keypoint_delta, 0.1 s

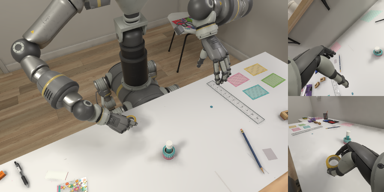R -91 653 507, 38 76 53, 81 0 -58, 27, tips 13 10 104, 13 62 105, 5 37 55, -8 34 49, -18 33 45. L 185 428 517, 0 100 0, -47 0 88, 81, tips 13 10 103, 18 -89 104, 3 -90 105, -11 -90 102, -24 -88 86. Camera 711, -4 71 70, 100 6 0

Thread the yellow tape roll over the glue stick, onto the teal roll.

R533483470518500490493500505t500505500i501495500m500501499r499501500l500501499 L500500500
